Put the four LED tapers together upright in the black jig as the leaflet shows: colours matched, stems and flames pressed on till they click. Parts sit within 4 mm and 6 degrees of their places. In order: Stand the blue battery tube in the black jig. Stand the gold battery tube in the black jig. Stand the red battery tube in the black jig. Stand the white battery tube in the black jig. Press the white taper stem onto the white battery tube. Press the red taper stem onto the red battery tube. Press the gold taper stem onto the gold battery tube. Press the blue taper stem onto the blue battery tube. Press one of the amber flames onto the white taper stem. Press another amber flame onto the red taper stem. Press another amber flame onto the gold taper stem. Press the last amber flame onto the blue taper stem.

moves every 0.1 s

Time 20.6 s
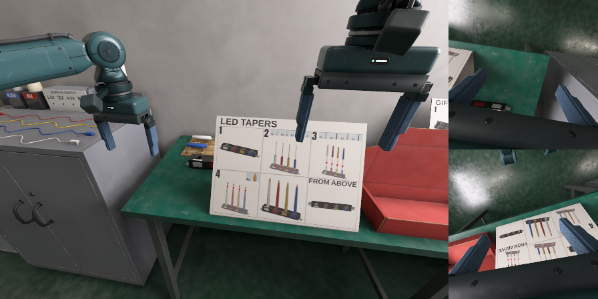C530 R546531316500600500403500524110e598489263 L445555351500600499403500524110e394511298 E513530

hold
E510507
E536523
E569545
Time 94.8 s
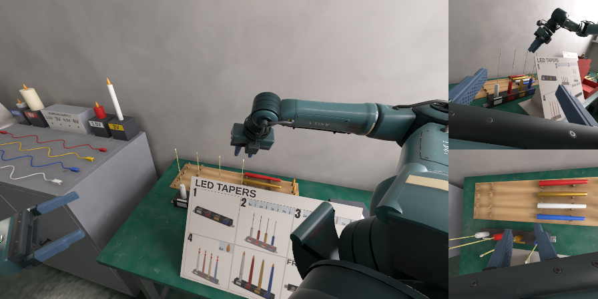C534 R518585375489589544599514495034e596536326 L420584320581492558558504419110e379552222 E461534

R507509507488523498500e482485514
R506509507488523500500
R506507508488523501500
R505508507488523502500
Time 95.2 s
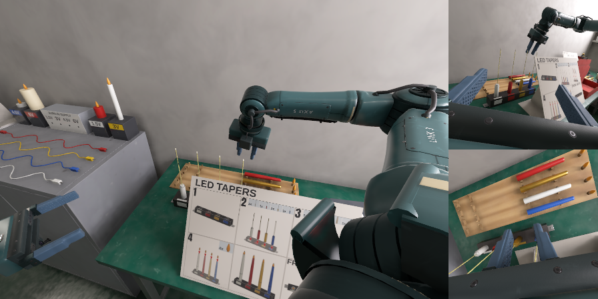C534 R520589378502596529591511460034e589531331 L420584320581492558558504419110e379552222 E461534

R504507507488522503500
R503507507488522504500
R502507508489522505500
R501508508490522506500
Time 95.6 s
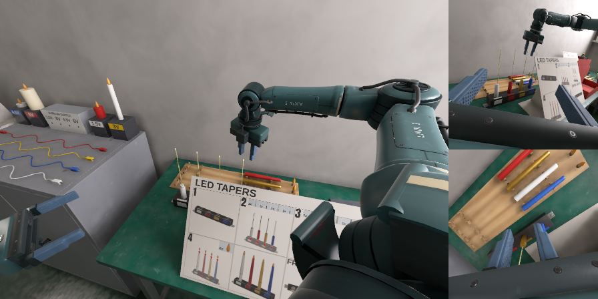C534 R522592381502599512573507432034e584529335 L420584320581492558558504419110e379552222 E461534

R501508508491523507500
R501507508491523509500
R501507508492522509500
R501509509493522510500
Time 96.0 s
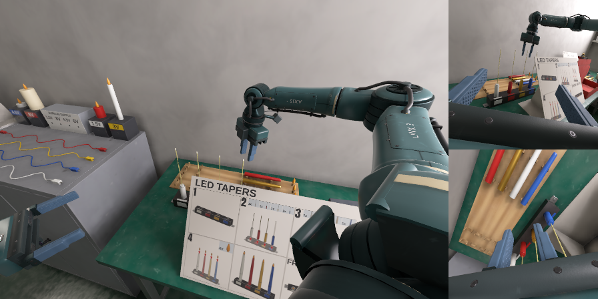C534 R522595384494600502549505413034e583531336 L420584320581492558558504419110e379552222 E461534

R500510509494523510500
R501511510495524510500
R501513510496523511500
R503517510497523511500
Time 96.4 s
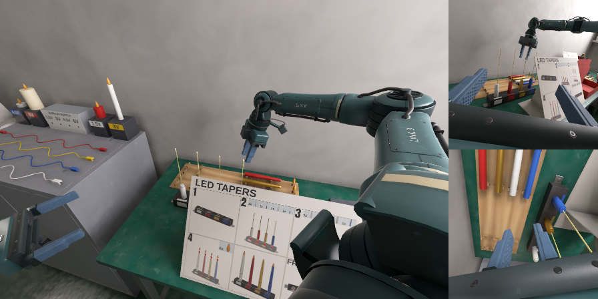C534 R522600389477597500512502401034e585533335 L420584320581492558558504419110e379552222 E461534

R504521511498523511500
R506528510499521511500
R509535509500519510500
R512542507500515508500e505508497
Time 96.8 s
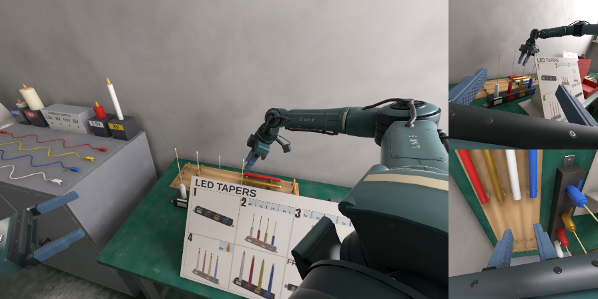C534 R525611392465593506485501401034e589537332 L420584320581492558558504419110e379552222 E461534

R514546504500511506500e501507500
R514545501500507504500e497507502
R513540500501504502500
R510528499
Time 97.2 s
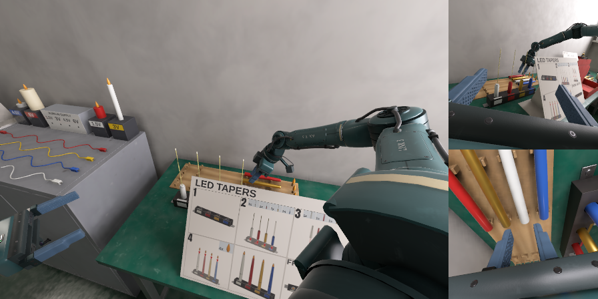C534 R531631393460591511473500404034e588541333 L421584320581492558558504419110e379552222 E461534

R506517499
R503508499
hold
R500500500
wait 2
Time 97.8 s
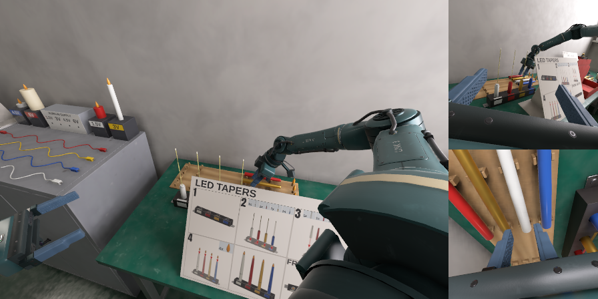C534 R532634393460591512473500404034e587542333 L420584320581492558558504419110e379552222 E461534

hold
R499500500
hold
R499500500
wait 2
R500503500
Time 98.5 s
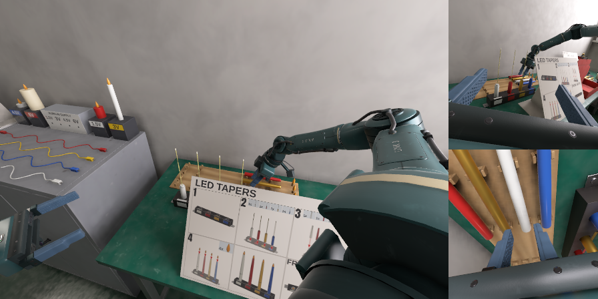C534 R532634393460591512473500404034e587542333 L420584320581492558558504419110e379552222 E461534

R501507500
R502514499
R502519498499501500500
R502522498
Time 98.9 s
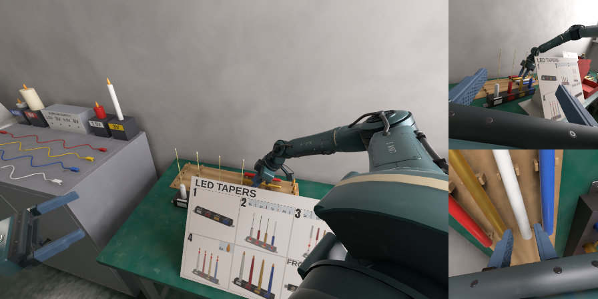C534 R533639392460591511473500404034e585544335 L420584320581492558558504419110e379552222 E461534

R501521499
R501516500
R500510500
R500505500
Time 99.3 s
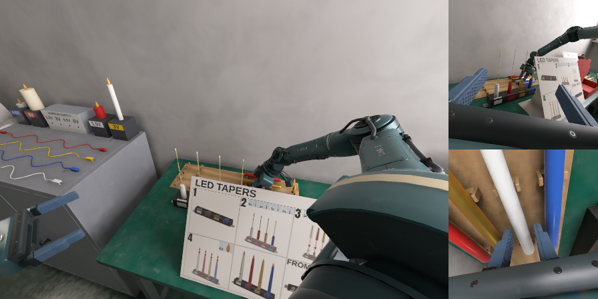C534 R533646392460591511473500404034e582547336 L421584320581492558558504419110e379552222 E461534

hold
hold
R500500500500500500466
hold
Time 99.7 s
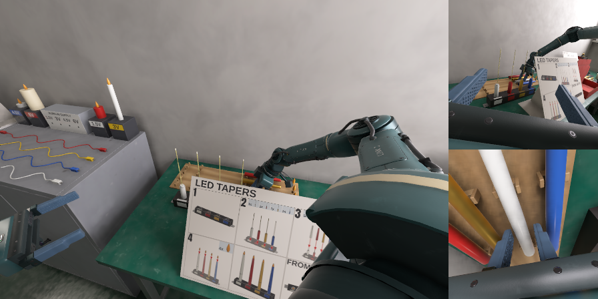C534 R533647392460591511473500404033e582547336 L420584320581492558558504419110e379552222 E461534

hold
hold
hold
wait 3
R500494500
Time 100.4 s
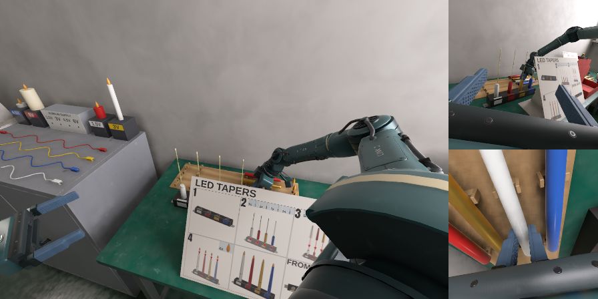C534 R533647392460591511473500404017e582547336 L420584320581492558558504419110e379552222 E461534

R500488500
R500480500501499499500
R499474500501497497500
R498466500502494493500
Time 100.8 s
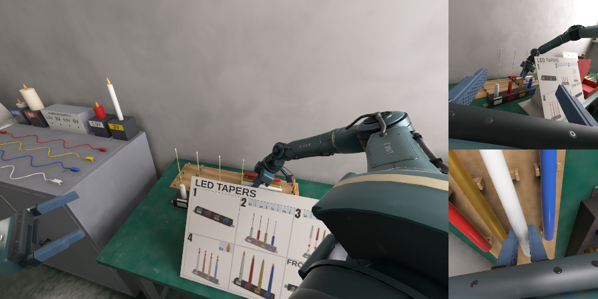C534 R533641392461591511474501404017e585543335 L420584320581492558558504419110e379552222 E461534

R497461500503491490500
R496461500504489487500
R495464500505488486500
R494467501506488485500
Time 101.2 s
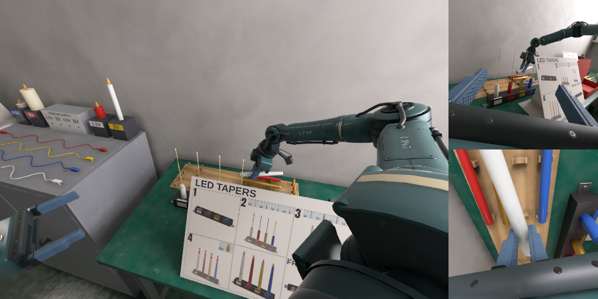C534 R531623392476596512490510401017e588538333 L420584320581492558558504419110e379552222 E461534

R493468501506489485500
R491469501506489486500
R489469500506488486500
R487469500507489486500
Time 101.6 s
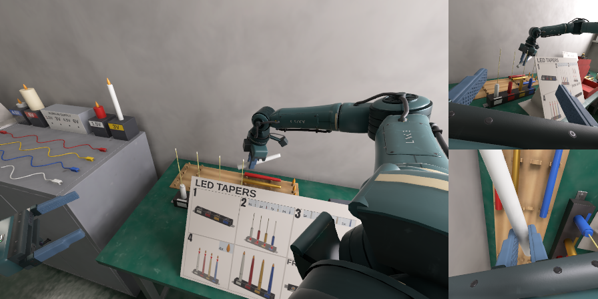C534 R528610393494598518510518402017e585534335 L421584320581492558558504419110e379552222 E461534

R484468500508489486500
R482469500508489486500
R480470499508489486500
R477471499508489486500
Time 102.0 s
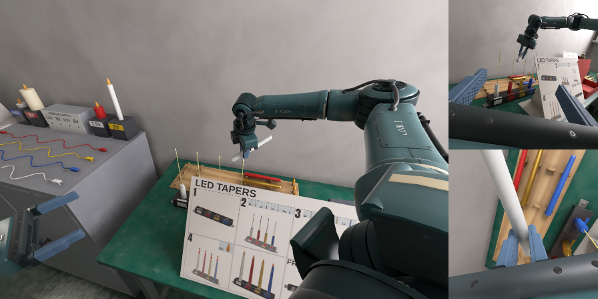C534 R520597393510595529530525408017e578529338 L421584320581492558558504419110e379552222 E461534

R475472498509490486500
R472473497509490486500e468480509
R469474496508490486500
R467476496507490485500
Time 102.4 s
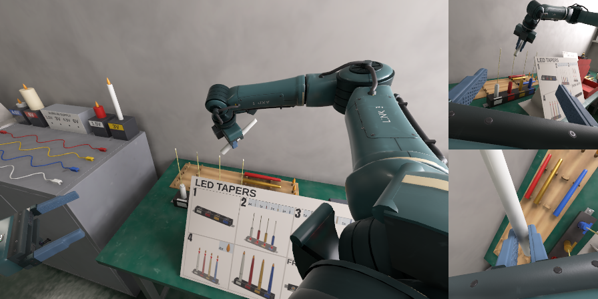C534 R508585392523587543549528417017e565521342 L421584320581492558558504419110e379552222 E461534

R466479495507490485500
R465481494507490485500
R465482494507490485500
R464484493507491485500
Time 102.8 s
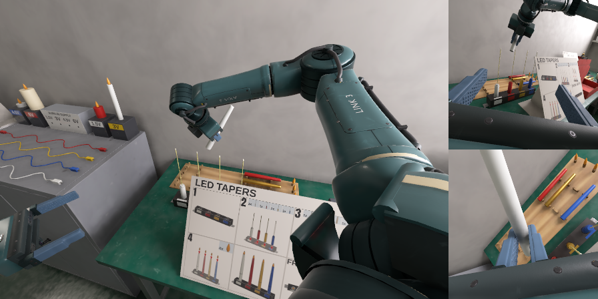C534 R494576390534576556566523428017e546515344 L420584320581492558558504419110e379552222 E461534

R465486493507491485500
R466487493507490485500
R467488493508490485500e457491490
R467489492508490485500
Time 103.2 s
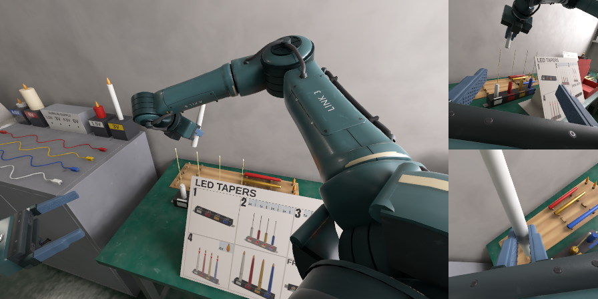C534 R479571387541561568579514440017e528512342 L420584320581492558558504419110e379552222 E461534

R468489492508490486500
R470492491507491487500
R473494491506493489500
R479496491503495492500
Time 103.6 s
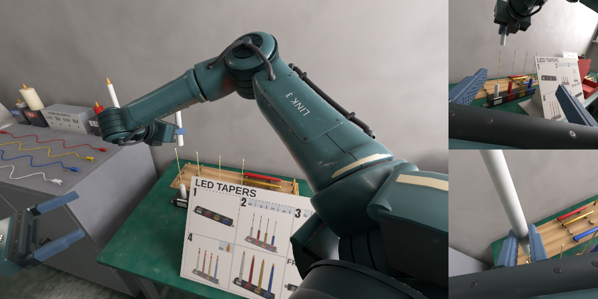C534 R468567384542547578587504451017e512512337 L420584320581492558558504419110e379552222 E461534

R486499493502497495500
R494500496
hold
hold
